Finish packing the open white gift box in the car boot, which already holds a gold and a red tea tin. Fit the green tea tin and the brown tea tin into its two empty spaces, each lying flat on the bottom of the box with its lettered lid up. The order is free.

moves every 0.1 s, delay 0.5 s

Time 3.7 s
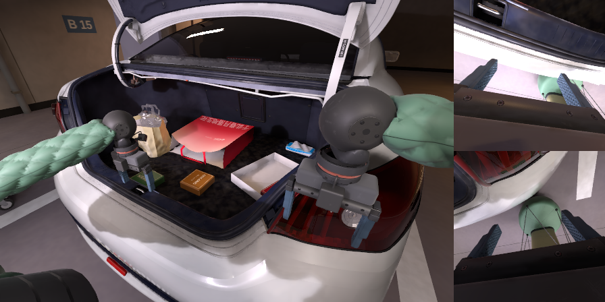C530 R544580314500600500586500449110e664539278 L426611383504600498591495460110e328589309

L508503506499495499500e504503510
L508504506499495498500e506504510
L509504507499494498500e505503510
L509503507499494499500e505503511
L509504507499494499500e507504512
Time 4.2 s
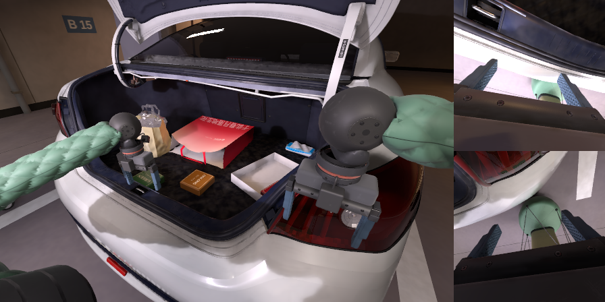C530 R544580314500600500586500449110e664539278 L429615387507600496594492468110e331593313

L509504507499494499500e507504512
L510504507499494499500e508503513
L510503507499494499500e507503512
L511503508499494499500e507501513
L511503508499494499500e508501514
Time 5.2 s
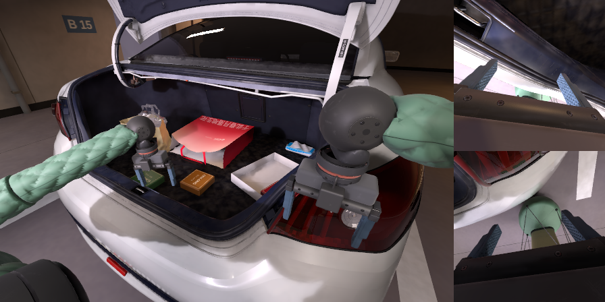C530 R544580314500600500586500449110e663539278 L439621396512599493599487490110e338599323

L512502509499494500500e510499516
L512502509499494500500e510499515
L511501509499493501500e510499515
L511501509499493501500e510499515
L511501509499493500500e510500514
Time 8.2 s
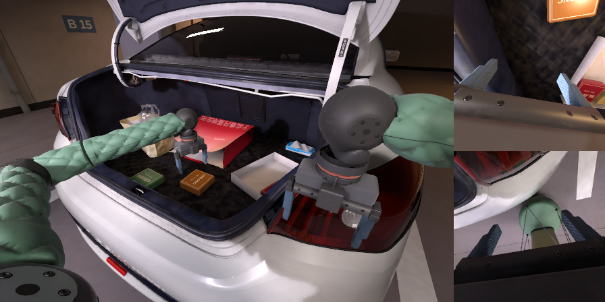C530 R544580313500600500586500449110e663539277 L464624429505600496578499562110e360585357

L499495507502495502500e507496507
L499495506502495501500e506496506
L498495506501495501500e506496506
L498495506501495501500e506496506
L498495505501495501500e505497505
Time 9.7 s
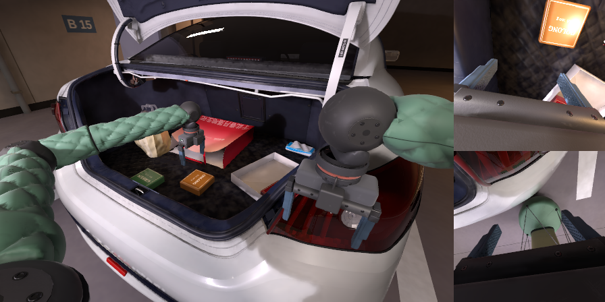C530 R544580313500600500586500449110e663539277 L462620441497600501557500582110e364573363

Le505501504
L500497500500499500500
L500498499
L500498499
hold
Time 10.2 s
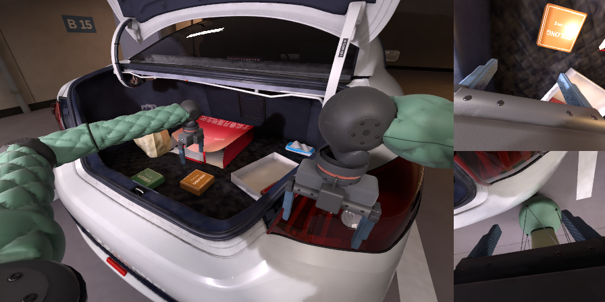C530 R544580313500600500586500449110e663539277 L461620442496600502554500584110e364572363

hold
hold
hold
L500497498
L501496497
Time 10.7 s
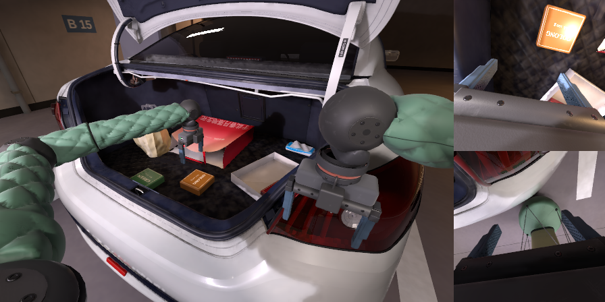C530 R544580313500600500586500449110e663539277 L461619443496600502553500585110e364572363

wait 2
L500498499
hold
L501500500500500500492
L505508505
L510520512501500501476
L516534521
L520543527500500500485e532519521
L522547529
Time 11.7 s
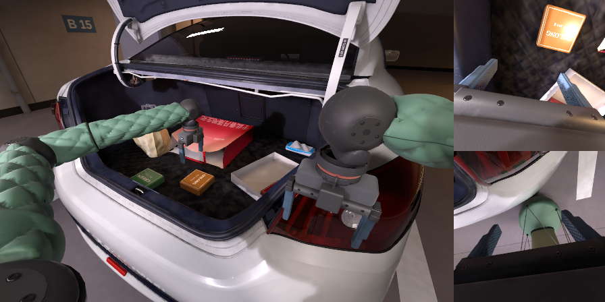C530 R544580313500600500586500449110e663539277 L461619443496600502553500585110e364572363

L520547528
L517550523
L515552519
L510543514e526519510
L507530509
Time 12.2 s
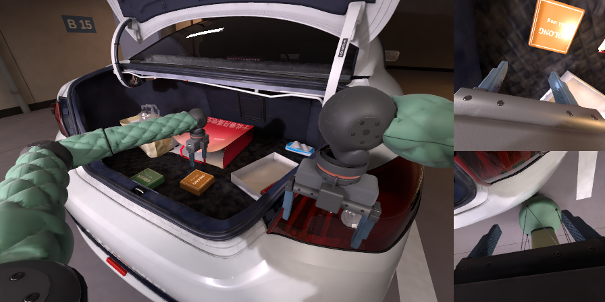C530 R544580313500600500586500449110e663539277 L469636453495600502553501585071e376579371

L503514504
L501503500
hold
hold
L496505500
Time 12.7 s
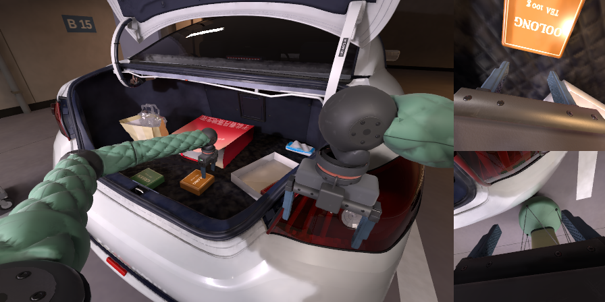C530 R544580313500600500586500449110e663539277 L476662464495600502553501585071e388589376

L493512501
L492515502501499501500
L492514502
L495511500
L498510499
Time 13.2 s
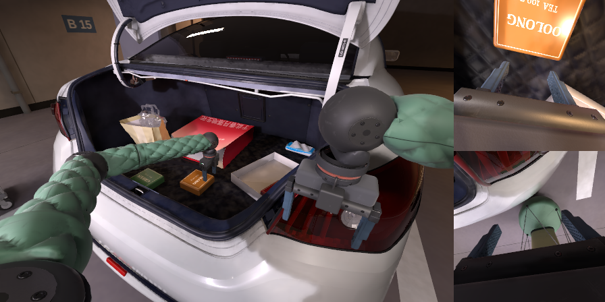C530 R544580313500600500586500449110e663539277 L477665465496600503553500585071e388591376

L500510499
L501511499501500501500
L503507497504500506500
L506507496507500512500
L508508495509500515500e520504509
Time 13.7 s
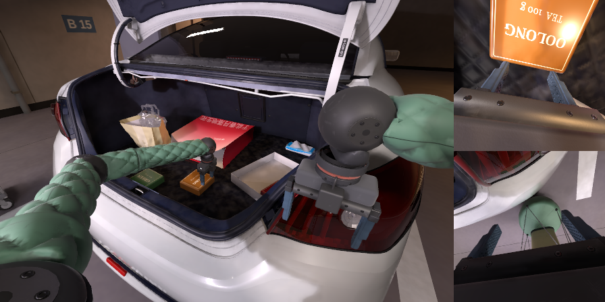C530 R544580313500600500586500449110e663539277 L473673466495600503552500585071e388593375

L508509494510500516500
L506510495510500516500
L506510495509500515500
L505510495508500513500
L504510495506500511500
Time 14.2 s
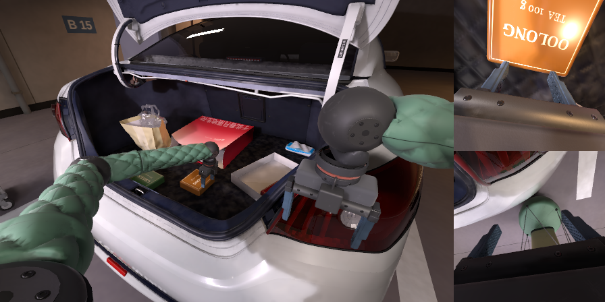C530 R544580314500600500586500449110e663539278 L474676466486599509552500586071e391594377

L504510495503500506500
L503510496
L501511497
L499513498
L497515499
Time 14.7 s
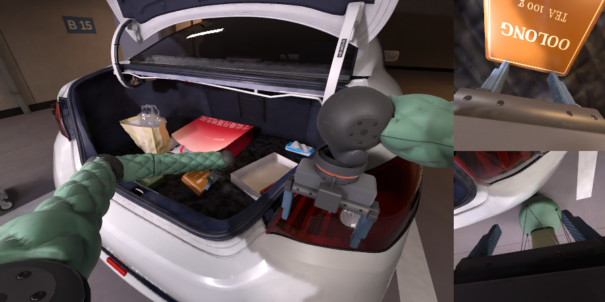C530 R543580314500600500586500449110e662539278 L478677464459588525552500586070e399595381

L498512500e507505501
L499505500500500500500
L500499499
hold
hold
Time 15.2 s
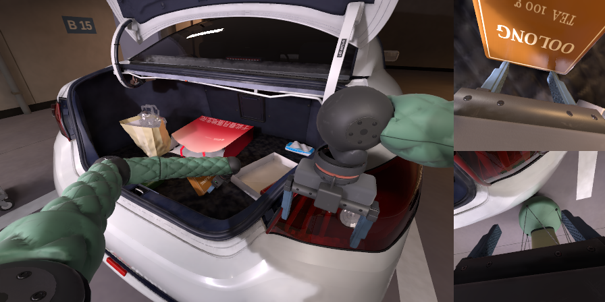C530 R543580314500600500586500449110e662539278 L480681462454584528552500586071e403598382

hold
hold
hold
hold
L506488495498506500500
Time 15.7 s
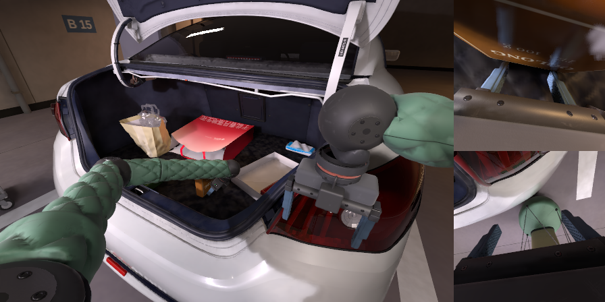C530 R543580313500600500586500449110e662539277 L480685462454585528552500585071e404598381

L512477492495513499503
L517466489492521498500
L519461487489527497505e490482501
L516461490488529497500e490481501
L511464494488530497504e490483500
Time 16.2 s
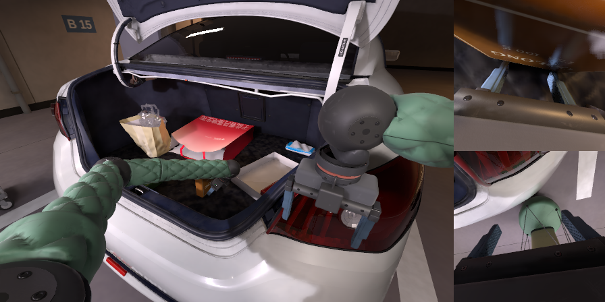C530 R543580313500600500586500449110e662539277 L481683461455585528555501584071e403598381

L508467495488531497500e490485499
L508466495487531497503
L507466495487532497500
L505466496487532497503
L492471504487532497500
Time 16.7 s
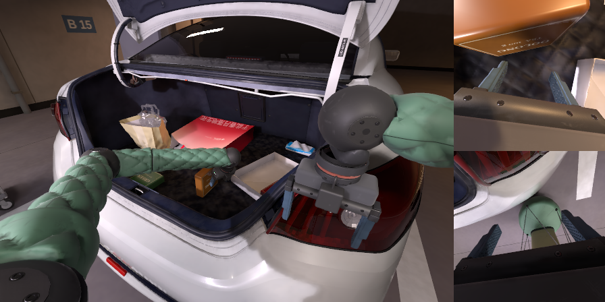C530 R543580313500600500586500449110e662539277 L489666456472591529585510552080e397589381

L477479513487531497500
L467487518488529497500e494494498
L465493520490525498500e497495499
L469500518494517499500
L479506512497509499503
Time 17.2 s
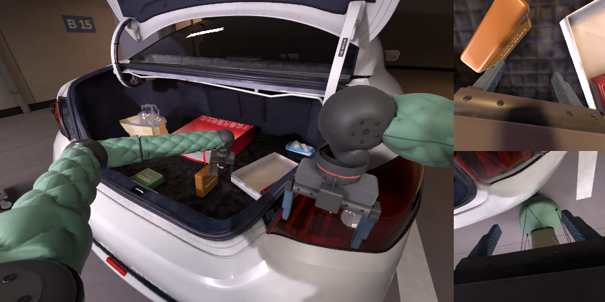C530 R543580313500600500586500449110e662539277 L490648455493599515599509486086e388580379

L488505506499504500500
hold
hold
hold
hold
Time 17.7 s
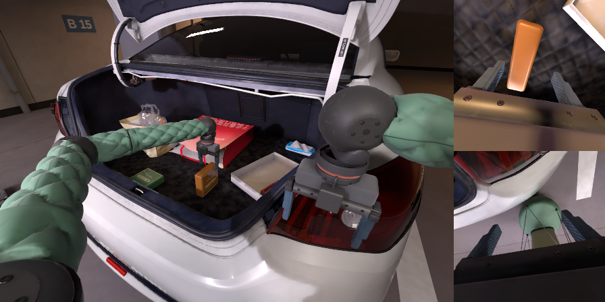C530 R544580313500600500586500449110e663539277 L475647465500600501586500449086e384577377

L500498499
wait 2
L500510499500500500491
L499522500499499499473
L499524499
L500518499500500500460
L500509499501500500460
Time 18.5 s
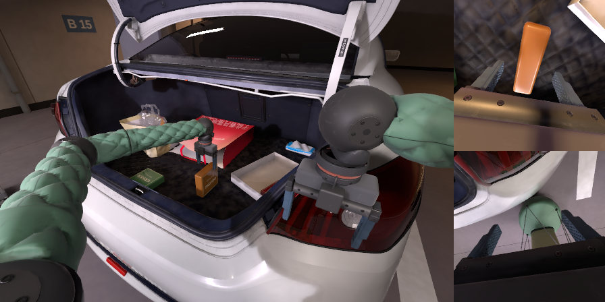C530 R544580313500600500586500449110e663539277 L474647465500600501585501448089e384577376

L500502499501500500460
L500502499500500500490
L500500499500500500490
L500492499500500500490
L500479499e503493503
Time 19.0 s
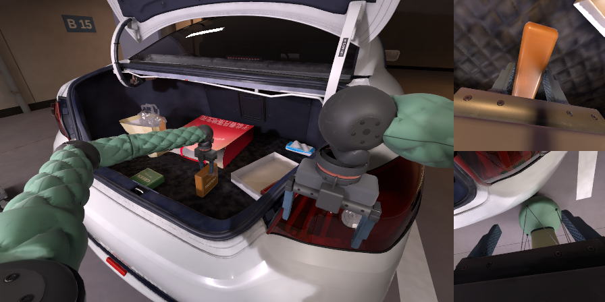C530 R544580313500600500586500449110e663539277 L473657466500600500586500448046e385581376

L501459499500499499500
L502444499500497499500
L507444500500495497500
L515454504501493495500
L532468512501487492500
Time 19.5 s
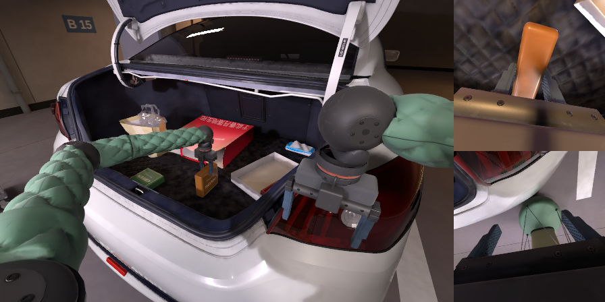C530 R544580313500600500586500449110e663539277 L473656466500600500586500449045e385581376

L549477518501482488500e532503516
R501499499 L556486519501480486500e535505517
L553489518501479486500
L551495518502479486500
L552499519502478485500
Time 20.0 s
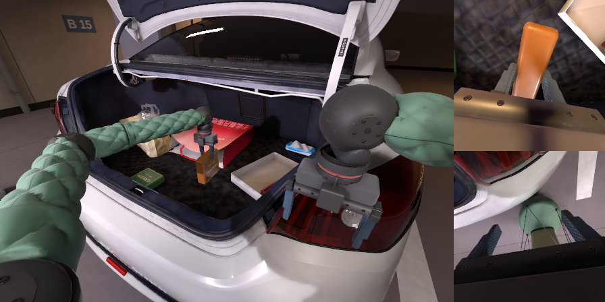C530 R544580313500600500586500449110e663539277 L476632467505600500589496455045e384574377

L556502521501477484500
R500499499 L558503522501476484500e540517511
L555505521502479486500e540514510
L552508520502482488500e543514510
L551512520502485490500
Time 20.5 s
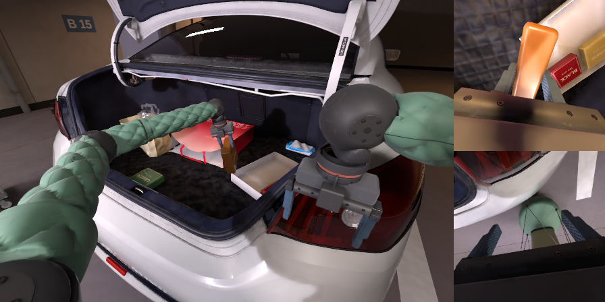C530 R544580313500600500586500449110e662538277 L504626477528596508596473490045e398576383

L551514519501488492500
L551514519501489492500
L549514518502489492500
L550515518502488492500e561514503
L550514519501488493500e566511500
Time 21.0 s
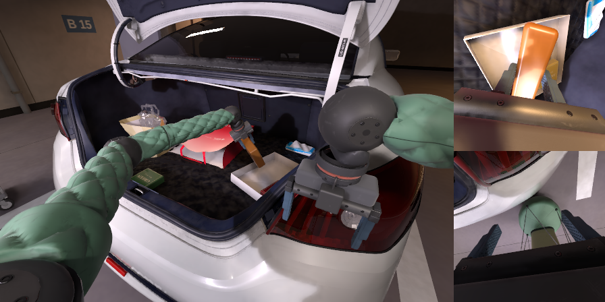C530 R543580313500600500586500449110e662539277 L536630491546585526581448527045e420585389

L540511515501491494500e558509499
L526507509501494496500
L511501504
L504498499501499499500
hold
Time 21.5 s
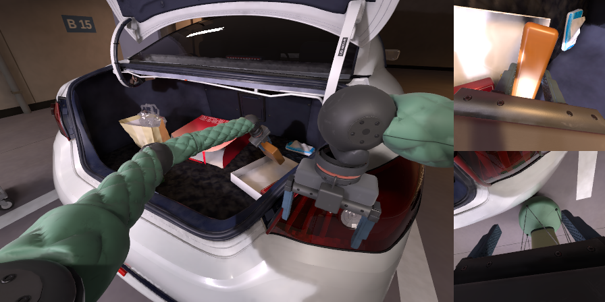C530 R543580313500600500586500449110e662538277 L563639502551577537564437543045e448591391

hold
L505512502501500500500
L509526505
L510532504501500500500
R500499499 L506526504
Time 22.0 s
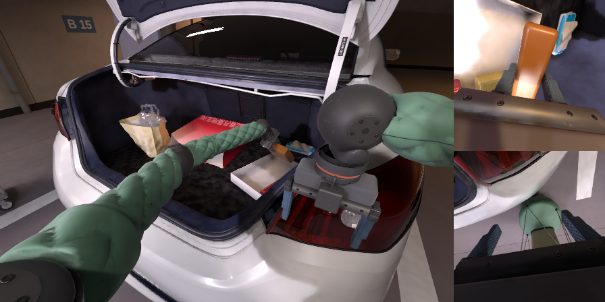C530 R543580313500600500586500449110e661538277 L572643506552575542558433547045e455592391

L504520501
L502514499500500500540
L500506499500500500540
L500499498501500500540
L500499498500500500540
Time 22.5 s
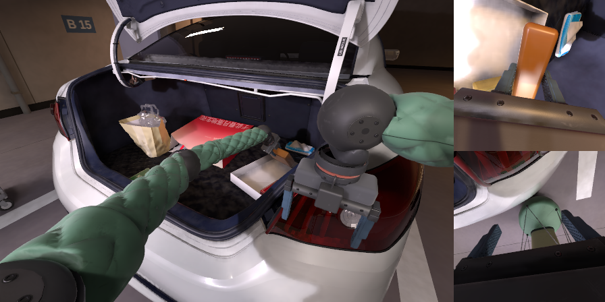C530 R543580313500600500586500449110e661538277 L575652508552574542558433547045e463596390

L500498498500500500525
hold
L500497498
L501503499
L501510499
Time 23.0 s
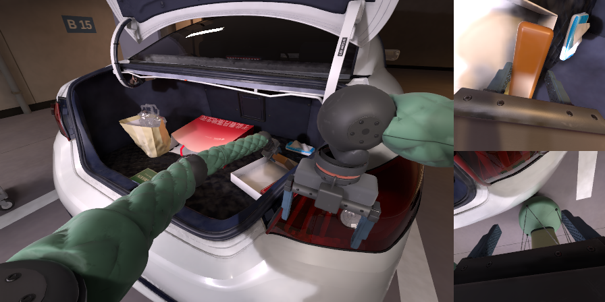C530 R543580313500600500586500449110e661538277 L577660509552574542558433546081e468600388

L500515498
L498516497
L498516497e522505493
L499516497
L501511498
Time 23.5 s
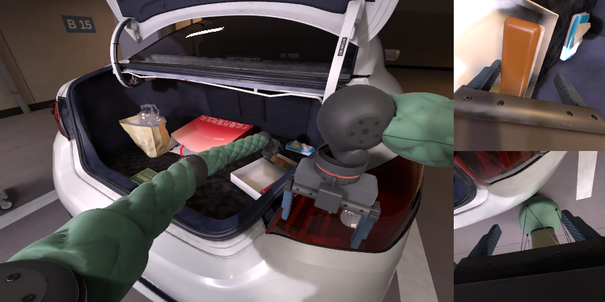C530 R543580313500600500586500449110e662538278 L577662509552574542558433546096e470601387

L501511498
L498504497
L495499495
L494496494
L494494493
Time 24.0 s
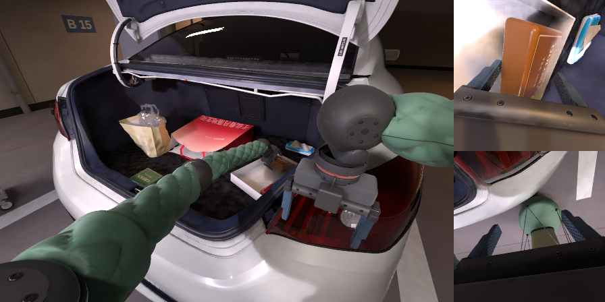C530 R543580313500600500586500449110e661538277 L577671509552574542558433546096e473603386

L491486491
L487478488
L483471486
L482469484
L488478489
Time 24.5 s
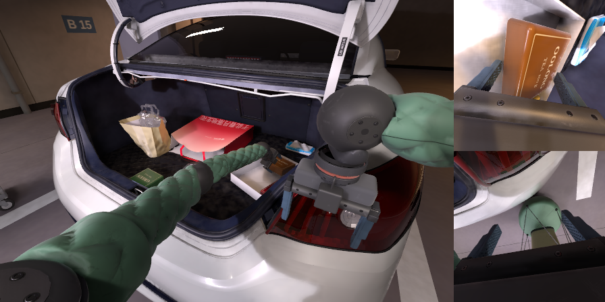C530 R543580313500600500586500449110e661538277 L576675508552574542558433546096e472606385

hold
L502498497
hold
L498497498
L487494497499500501500e498498500
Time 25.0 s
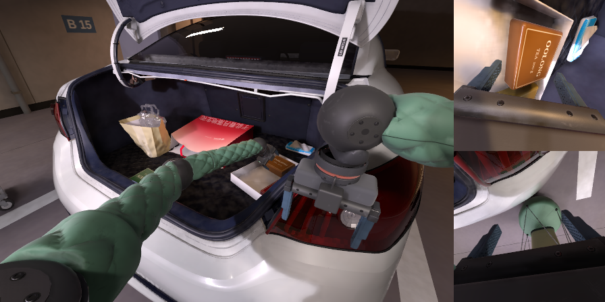C530 R543580313500600500586500449110e662538277 L568663502552574543558433546096e451602388

L474490494498499502500e484495501
L459485492498498503500e469494501
L450484489497498504500e461493499
R500499499 L443482488496498504500e457491498
L442481488495498504500e458489496
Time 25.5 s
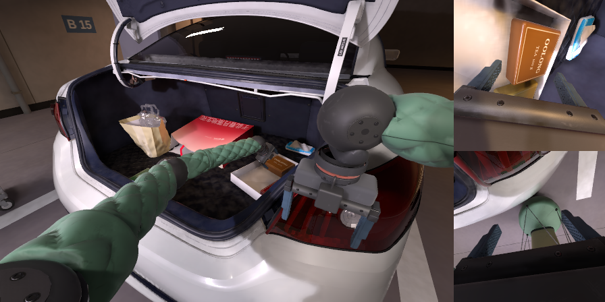C530 R543580313500600500586500449110e661538277 L567663501552574542558433546096e450602388

L442484488495497505500
L443487488495497505496
L442491487495498505500
L438495487494497506494
L440497487494497506500e468491490
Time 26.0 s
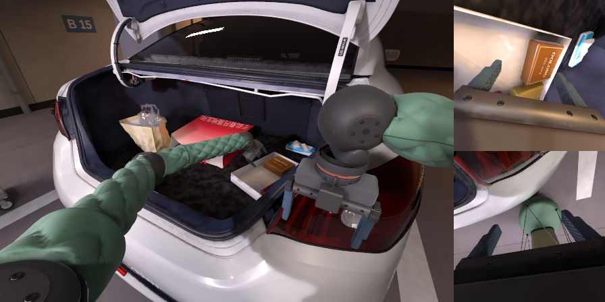C530 R543580313500600500586500449110e662538277 L542655496546580540560440552096e423595388

L442497488494497506497e471490490
L439497488494497506500e470491488
R501499498 L438497487494497506497e471490488
L440497487495497506500
L442496487495497506497
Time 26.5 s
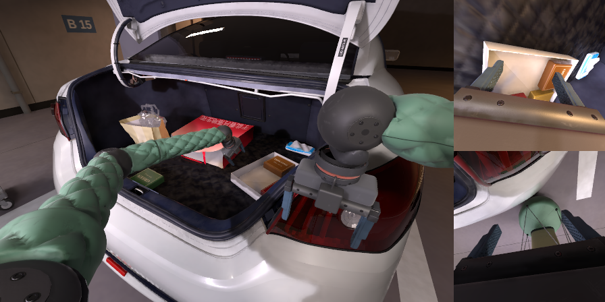C530 R543580313500600500586500449110e662539277 L513651491536586535562450560090e403591383

L441497487494497506500
L440497487494497506497
L440497487495497506500
L442496487495497505497
L441496487494497506500
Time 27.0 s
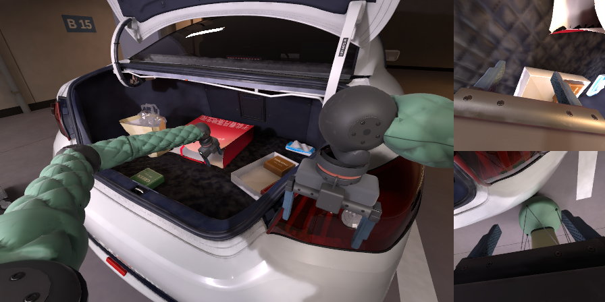C530 R544580313500600500586500449110e663539277 L477651484524593527563464569081e380582373

L439496487494496506500e484490489
L440497487495496506500
L441497487495497506495
L443501487495497506500
L446507488495497505500
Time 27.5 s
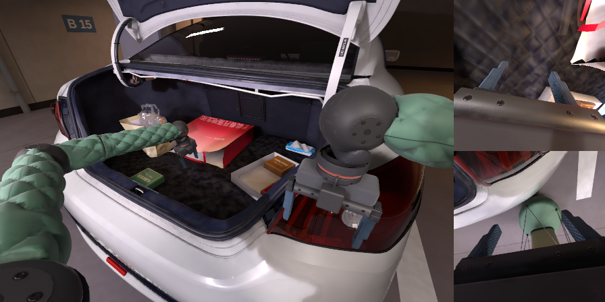C530 R544580313500600500586500449110e663539277 L448650477514597519562477575075e367578365

L458523490495498504500
L471537494497498504500
L480538495498499503500
L487527496499499502500
R500498498 L493513497
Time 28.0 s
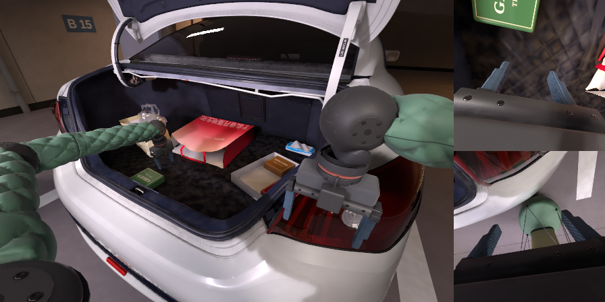C530 R544580313500600500586500449110e664539277 L413651470501600509558492581070e354571354

L498502498
L500498499500500500500
hold
hold
Le506498506
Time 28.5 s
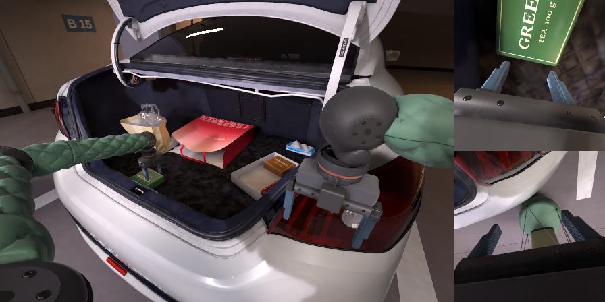C530 R544580313500600500586500449110e664539277 L400667468496600503557499582070e354574353

hold
Le507496508
hold
Le508495509
hold
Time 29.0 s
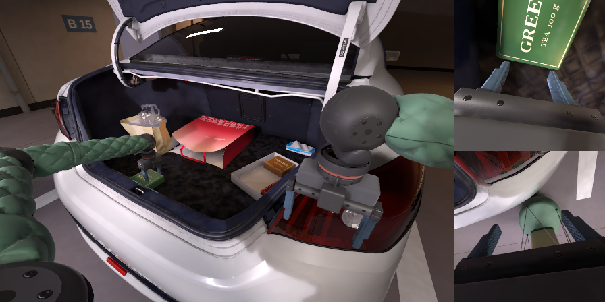C530 R544580313500600500586500449110e664539277 L399668468496600503556500583070e355574354

Le508494509
hold
Le507497508
Le508495509
hold
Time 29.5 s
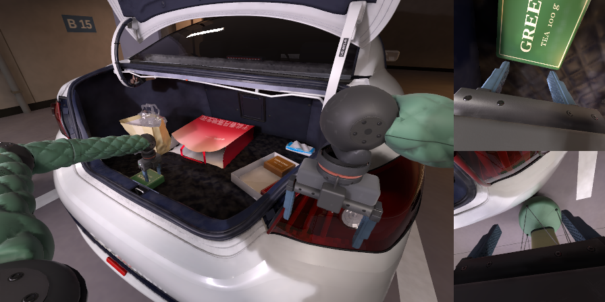C530 R544580313500600500586500449110e664539277 L399668468496600503556500583070e355570355

Le507495507
Le508494508
Le509492509
hold
Le509494510
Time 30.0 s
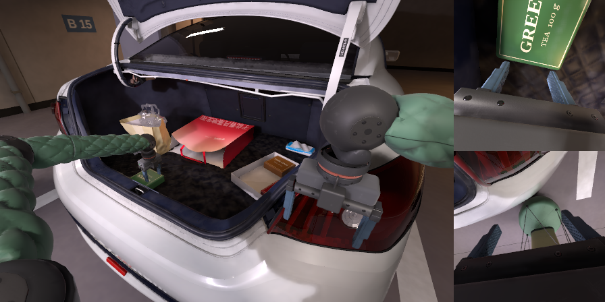C530 R544580313500600500586500449110e664539277 L399668468496600503556500583070e356567356

hold
Le508495509
hold
hold
hold
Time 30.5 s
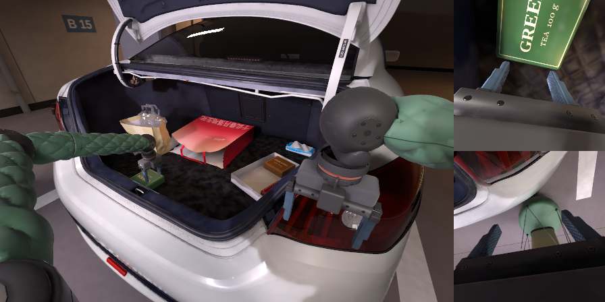C530 R544581313500600500586500449110e664539277 L399669468496600503556500583070e357562358

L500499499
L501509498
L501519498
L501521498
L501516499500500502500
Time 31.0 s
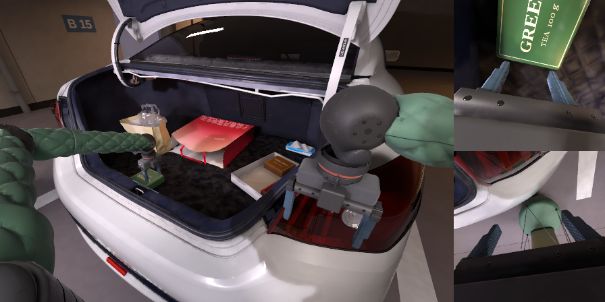C530 R544580313500600500586500449110e664539277 L399668468496600503556500583070e358560358

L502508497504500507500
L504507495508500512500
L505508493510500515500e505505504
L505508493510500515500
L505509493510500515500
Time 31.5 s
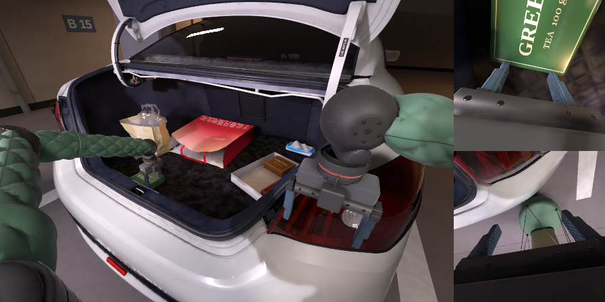C530 R544580313500600500586500449110e663539277 L400675468495600503556500583069e360562361

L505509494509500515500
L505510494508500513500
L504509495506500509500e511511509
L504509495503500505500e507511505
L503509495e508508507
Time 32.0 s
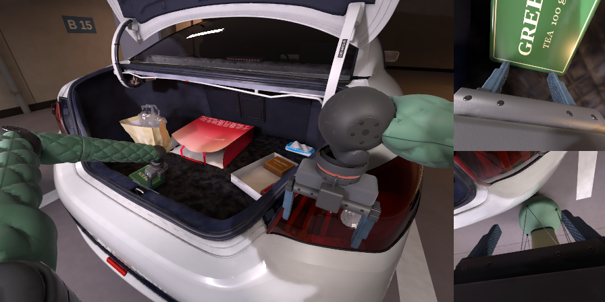C530 R544580314500600500586500449110e663539278 L402676467472594519556500583069e360563361

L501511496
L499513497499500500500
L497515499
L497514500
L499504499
